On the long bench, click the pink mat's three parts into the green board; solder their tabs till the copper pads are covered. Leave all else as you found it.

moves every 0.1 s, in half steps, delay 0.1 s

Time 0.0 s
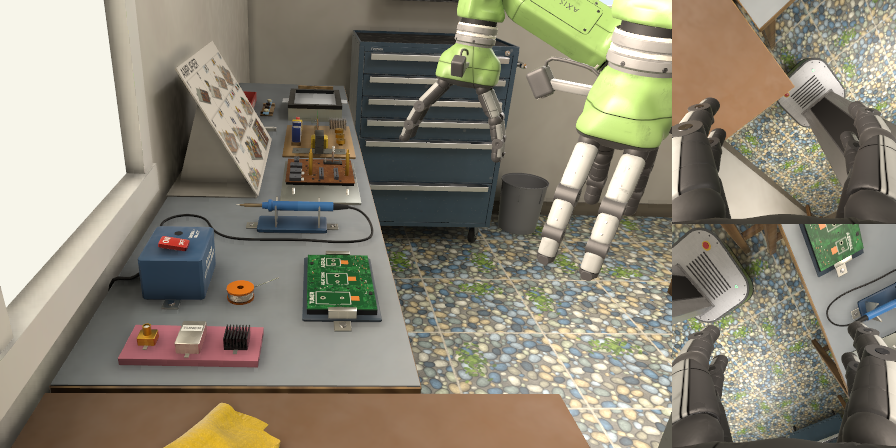C525 R549567464490599496409493540126t518426647i518574647m482574647r482426647e622531437 L564558368499600509559494580126t518574647i518426647m482426647r482574647e635516340

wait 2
Re497512501 Le500498500
hold
L503500499
hold
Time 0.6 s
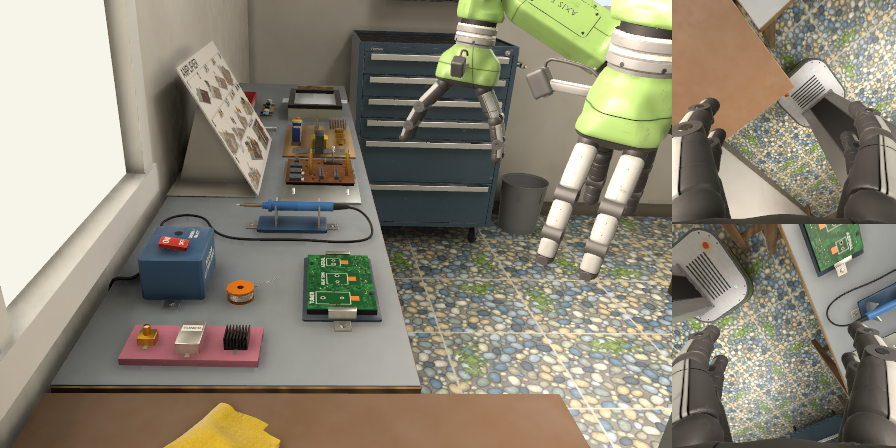C525 R549567464490599496409493540126t518426647i518574647m482574647r482426647e621532437 L564559368499600509559494580126t518574647i518426647m482426647r482574647e635516340

R503498499
hold
hold
hold
B498497494
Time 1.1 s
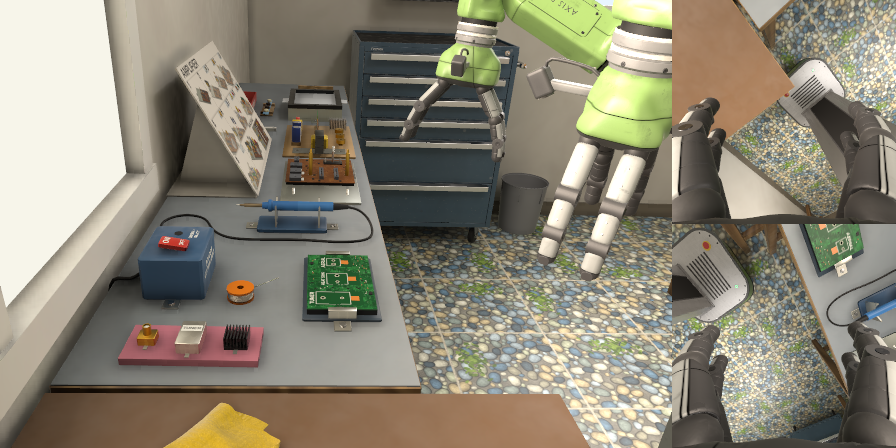C525 R549567464490599496409493540126t518426647i518574647m482574647r482426647e622532437 L564559368499600509559494580126t518574647i518426647m482426647r482574647e636516340

B492488480
B484477462
B477468448
B474464440
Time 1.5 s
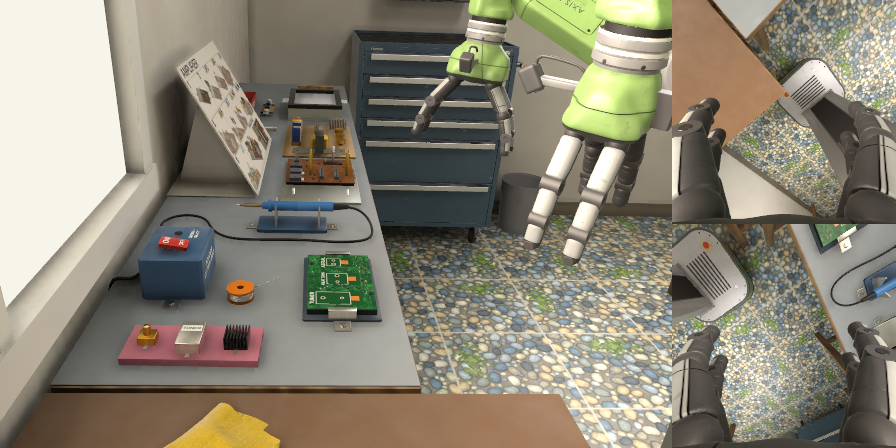C525 R558566475491600498412493547126t518426647i518574647m482574647r482426647e627532444 L565559379500600510565493575126t518574647i518426647m482426647r482574647e635516346

B475464441
L504498502 B479469449
B485479465
B493491483
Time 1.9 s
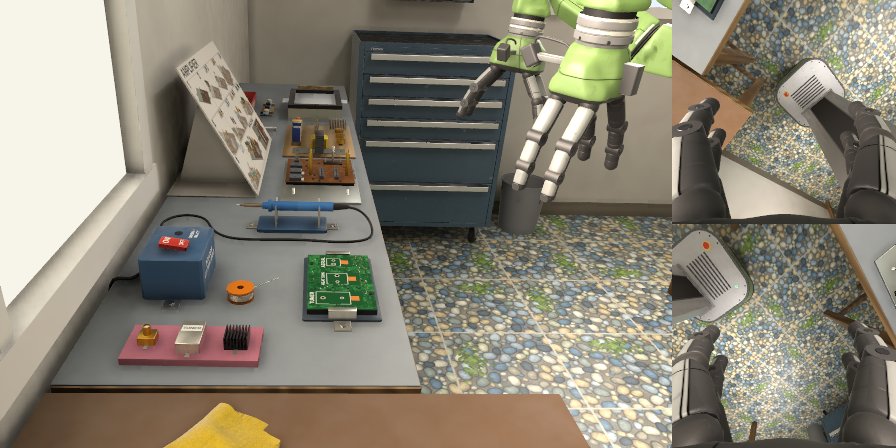C525 R583567507489599498421493560126t518426647i518574647m482574647r482426647e644532461 L574558411500600508577495564126t518574647i518426647m482426647r482574647e636516363

B506496489
B521493478
B534485460
B543478447
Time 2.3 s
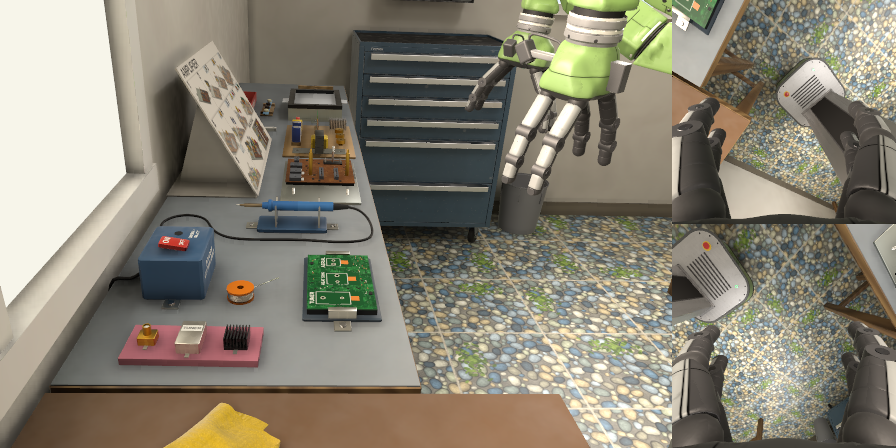C525 R584565510489599500424492565126t518426647i518574647m482574647r482426647e645532465 L570558414501600510580494559126t518574647i518426647m482426647r482574647e632516368

B548474441
B547475443
B540479451
B528486465
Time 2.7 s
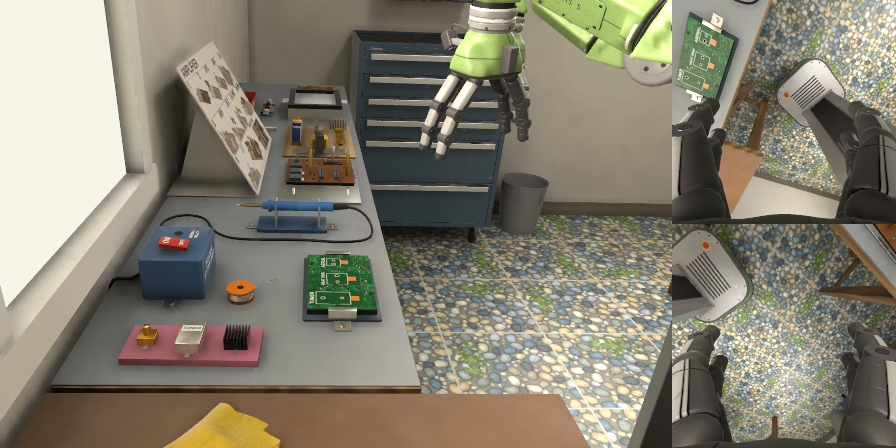C525 R581568538490600500436494577126t518426647i518574647m482574647r482426647e635532479 L551559446503600508589494545126t518574647i518426647m482426647r482574647e606516385

B512494483
hold
hold
hold
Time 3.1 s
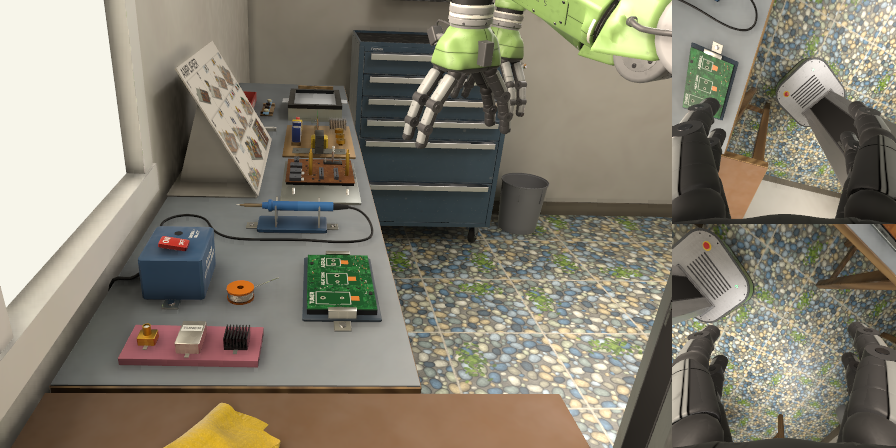C525 R583567542490599501440493580126t518426647i518574647m482574647r482426647e634532483 L549558452503600508591494541126t518574647i518426647m482426647r482574647e598516392

hold
hold
hold
hold
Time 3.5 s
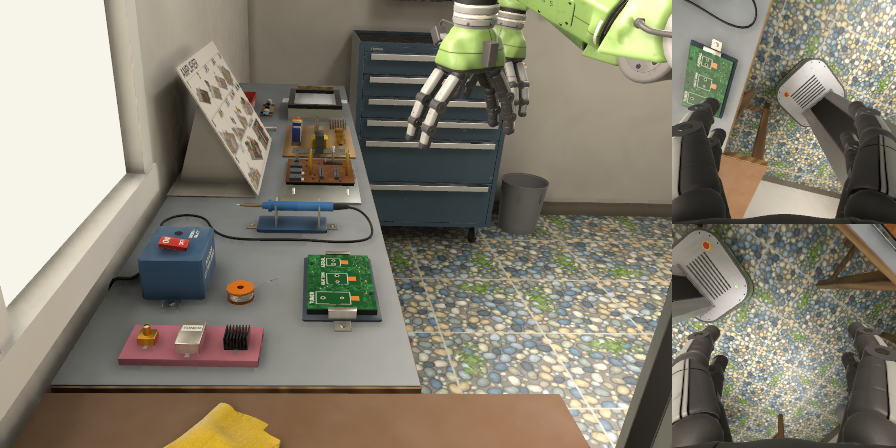C525 R583567542490599501440493579126t518426647i518574647m482574647r482426647e633532484 L549558452503600508591494541126t518574647i518426647m482426647r482574647e598516392

hold
hold
hold
R501502498 L501502498
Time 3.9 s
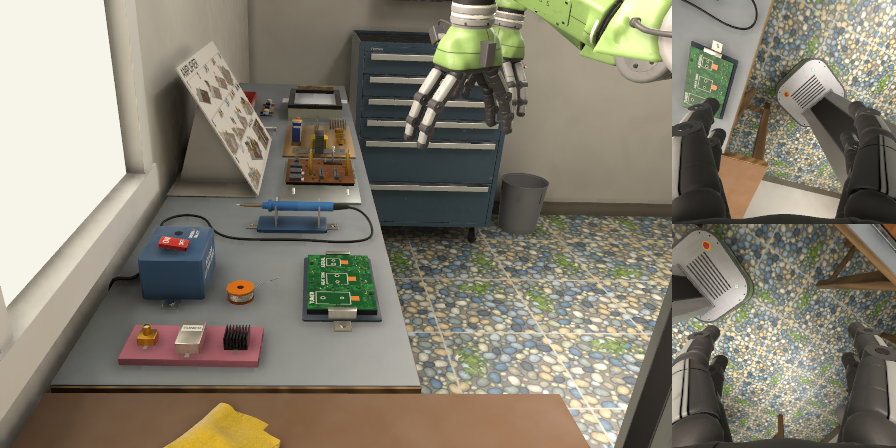C525 R583567542490599501440493579126t518426647i518574647m482574647r482426647e633532484 L549558452503600508591494541126t518574647i518426647m482426647r482574647e597516392

R499512502e500512500 L499512502e499512502
R499526502e499526502 L499526502e499526502
R499540502e500540500 L499540502e500538500
R500550500e500546500 L500550500e500546500
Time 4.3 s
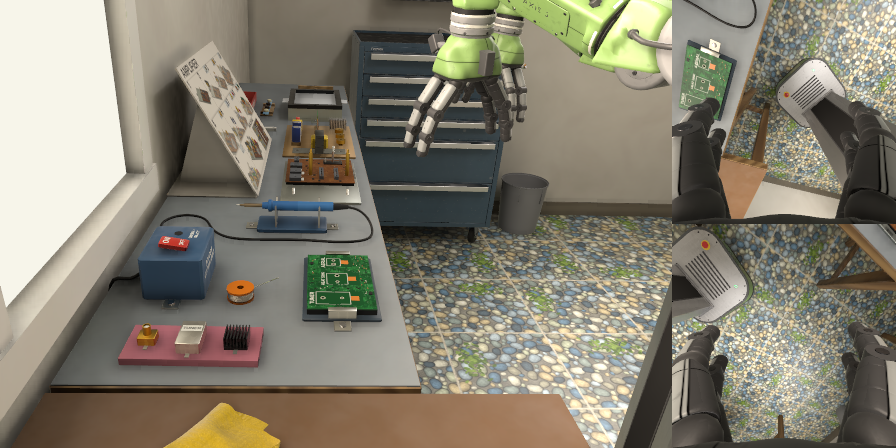C525 R583571542490599501440493579126t518426647i518574647m482574647r482426647e633535484 L549563452503600508591494541126t518574647i518426647m482426647r482574647e597519392

R501552498e501548498 L501552498e500550500
R502548496e501548498 L502548496e500548500
R501544498e500546500 L501544498e501546498
R500544500e500546500 L503544499e500546500
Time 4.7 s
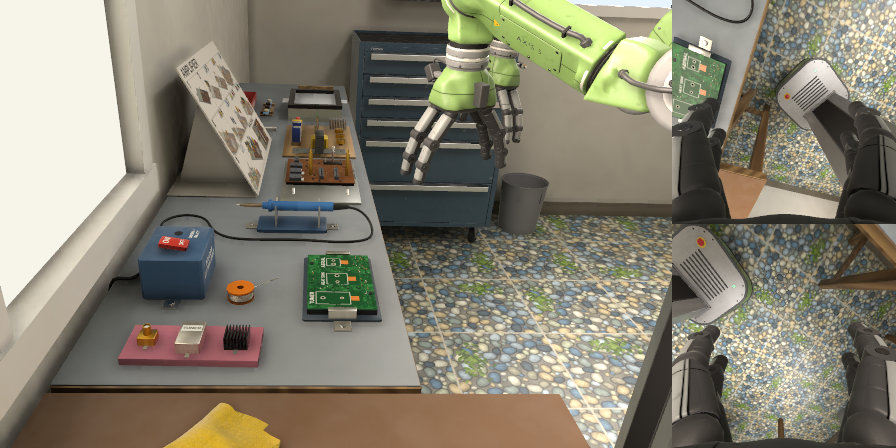C525 R583582542490599501440493580126t518426647i518574647m482574647r482426647e633545484 L549573452503600508591494541126t518574647i518426647m482426647r482574647e598529392

R500546500e500546500 L502546501e500546500
R501544498e500546500 L501544498e500544500
R501538498e499542502 L501538498e500542500
R503528499e499534502 L501528498e499536502
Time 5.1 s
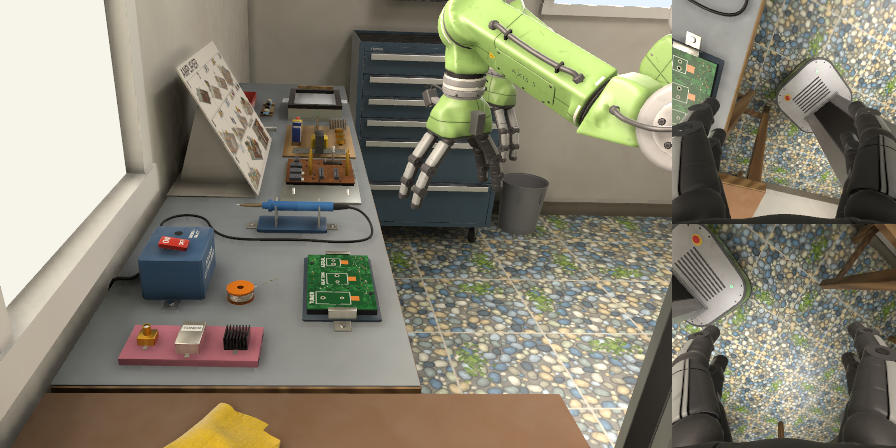C525 R583591542490599501440493580126t518426647i518574647m482574647r482426647e633555484 L549583452503600508591494541126t518574647i518426647m482426647r482574647e598539392

Re499520502
L500502500
hold
hold
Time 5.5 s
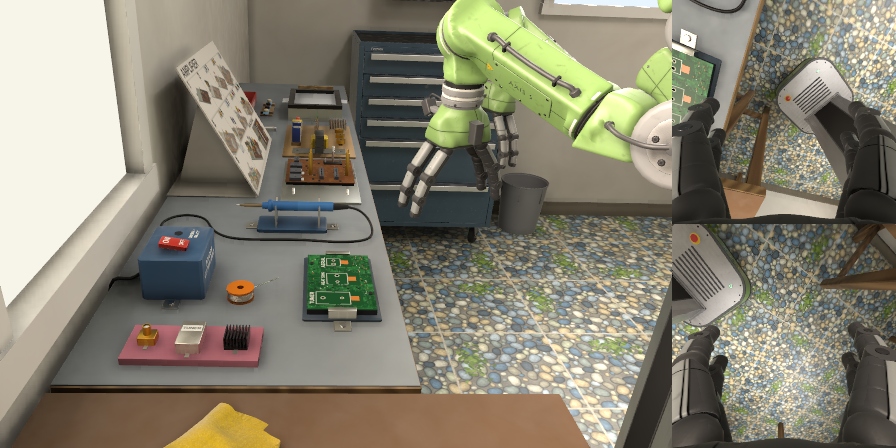C525 R583594542490599501440493579126t518426647i518574647m482574647r482426647e633559484 L549585452503600508591494541126t518574647i518426647m482426647r482574647e597544392

hold
L476500495500498500500t500495500i500505500m500505500r500495500
L447500491500494500500t500489500i500511500m500511500r500489500
L427498489500480500500t500488500i500512500m500512500r500488500
L417496487500464500500t500491500i500511500m500511500r500489500
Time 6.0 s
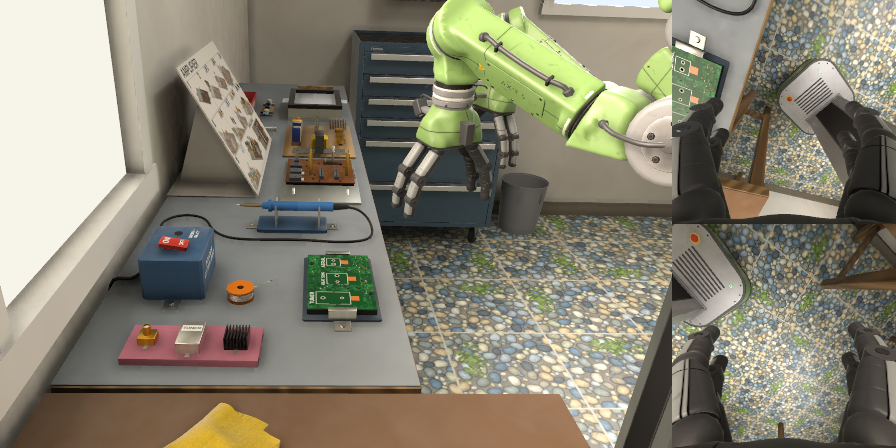C525 R583594542490599501440493579126t518426647i518574647m482574647r482426647e633559484 L543586451503600508590494543120t518568647i518432647m482432647r482568647e595543395

L417496487499450502500t500494500i500511500m500511500r500489500
L422498485499442502500t500495500i500511500m500511500r500489500
L432498487501436503500t500495500i500511500m500511500r500489500
L437498489501434503500t500493500i500511500m500511500r500489500
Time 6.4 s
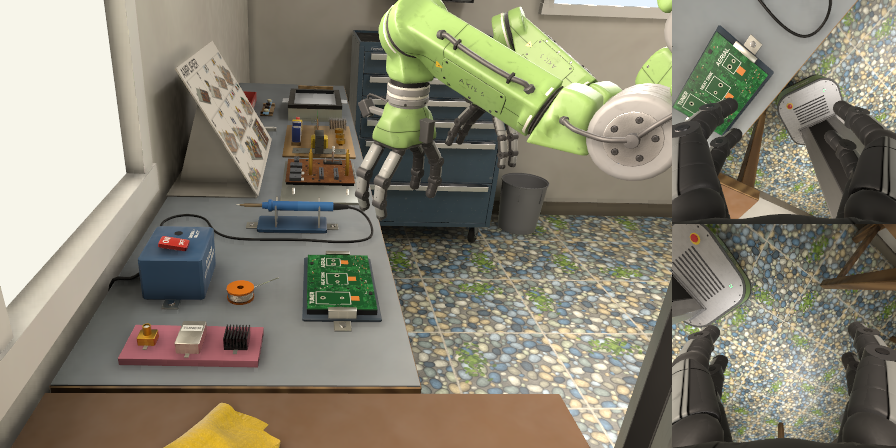C525 R583594542490599501440493579126t518426647i518574647m482574647r482426647e633559484 L526585449501600509571493570095t518557647i518446647m482446647r482554647e587544402

L441498491502432501500t500492500i500511500m500511500r500489500
R500500500 L444500490504432502500t500491500i500511500m500511500r500488500
L446500489504432502500t500491500i500512500m500512500r500488500
L450500490504432502500t500491500i500506500m500506500r500495500
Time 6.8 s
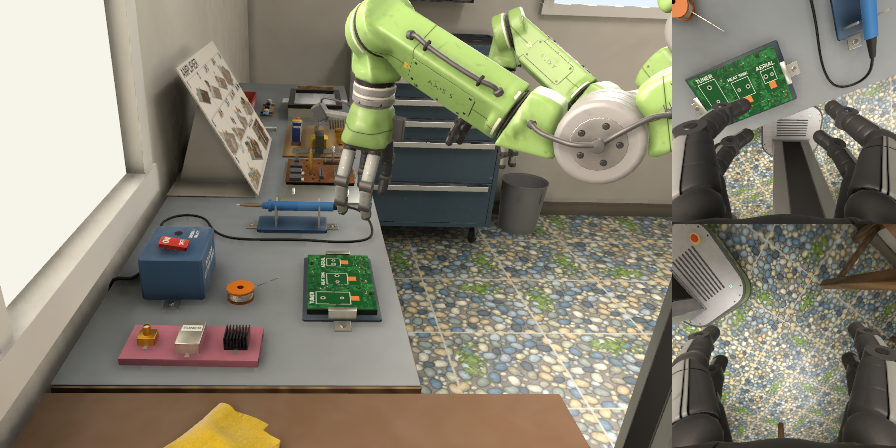C525 R583594542490599501440493579126t518426647i518574647m482574647r482426647e633559484 L512585447496599510529492596072t518548647i518460647m482460647r482540647e579547406

L452498491506430502500t500492500i500505500m500505500r500495500
L452498491506430502500t500490500i500504500m500504500r500496500
L452500491508430501500t500496499i500509498m500509498r500491498
L454500492508430501500t500481495i500530490m500530490r500470490
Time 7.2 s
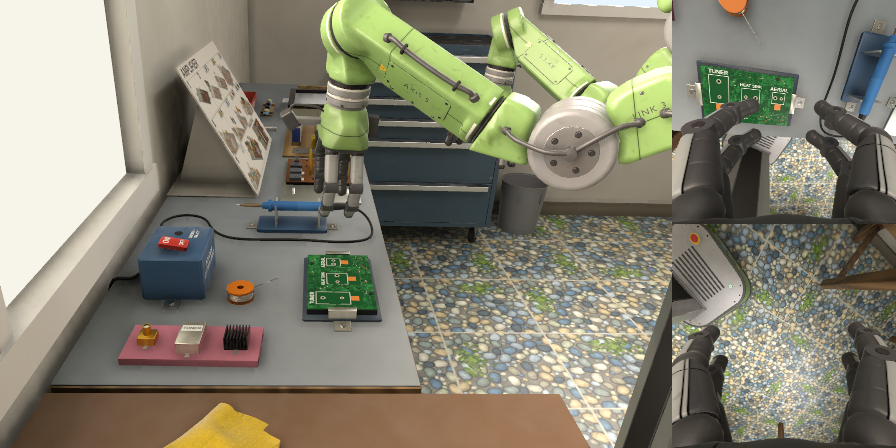C525 R583594542490599501440493579126t518426647i518574647m482574647r482426647e633559484 L501585445491599510478488597053t518537647i518467647m482467647r482533647e572550408

L456500491508430501500t500496500i500499500m500499500r500501500
L456500491511430500500i500491502m500491502r500509502
L456498491511428500500i500485504m500485504r500515504
L456498491511430500500
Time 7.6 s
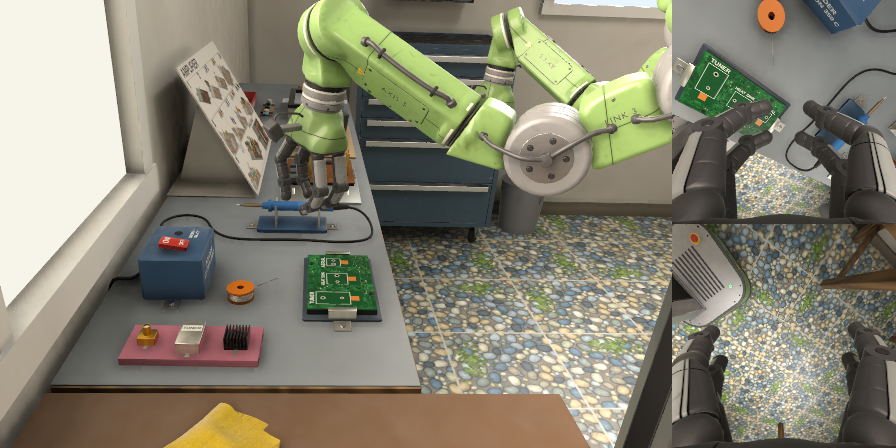C525 R583594542490599501440493579126t518426647i518574647m482574647r482426647e633559484 L491586443486598510433483572037t518528646i518476645m482476645r482524645e566553410

L457498493513430501500
L457498493513430501500
L456498491514430502500
L456498491514430502500
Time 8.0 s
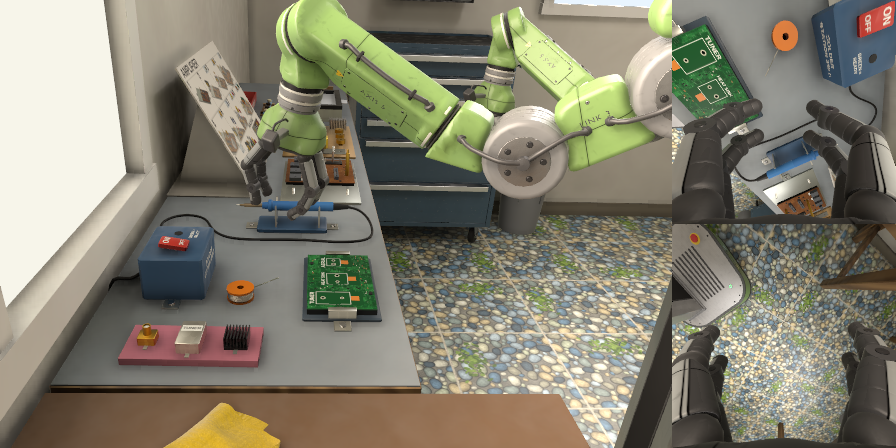C525 R583594542490599501440493579126t518426647i518574647m482574647r482426647e633559484 L481585442481598510406479527044t518530647i518470646m482470646r482530647e560554411

L456498491514430502500
L455496493517430501500
Re500498500 L455496493519430501500e471508503
L456496491519432501500
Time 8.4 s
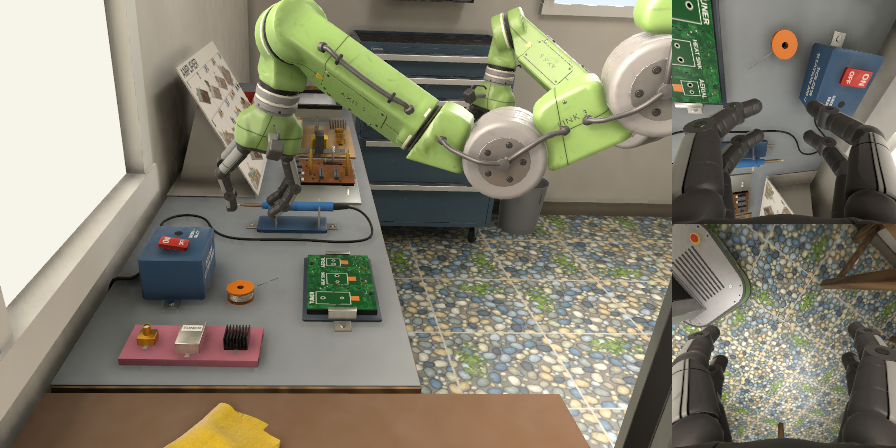C525 R583594542490599501440493579126t518426647i518574647m482574647r482426647e633559484 L471585440476596510406479475044t518530647i518470646m482470646r482530647e554554412

L454496490519432501500
L452494491519432501500
L452494491519432501500
L452494491521434502500
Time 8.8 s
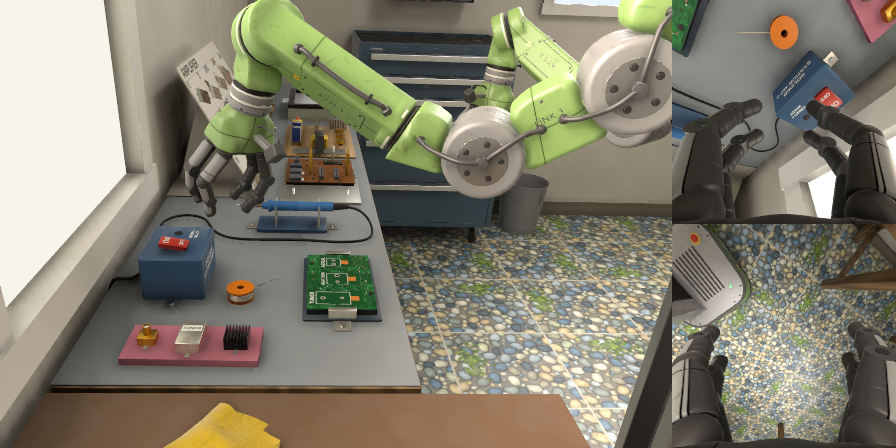C525 R583594542490599501440493579126t518426647i518574647m482574647r482426647e633559484 L460585438470595509430485430044t518530647i518470647m482470646r482530647e547554412

L450496490521434502500
L445498491523436503500
L444500490522438505500
L445506491520444504500
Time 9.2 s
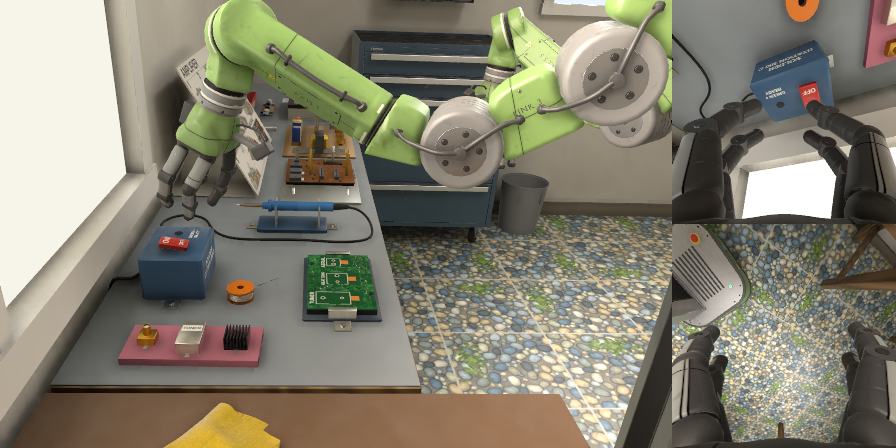C525 R583594542490599501440493579126t518426647i518574647m482574647r482426647e633559484 L449584437465593508472498404044t518530647i518470647m482470646r482530647e541552413

L453516494514462502500
L466528495508478501500
L484530496504490502500
L496528498
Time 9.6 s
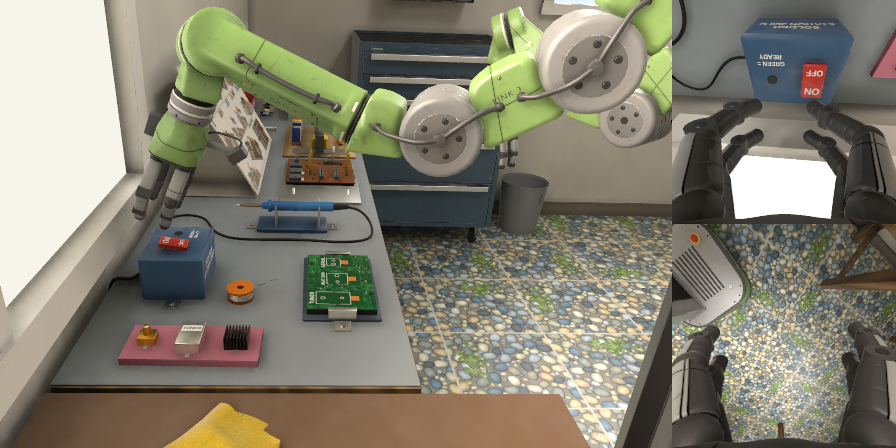C525 R583594542490599501440493579126t518426647i518574647m482574647r482426647e633559484 L438588435462592507501508400045t518530647i518470647m482470646r482530647e535548413

L503526499
L504520500
L504516500
hold
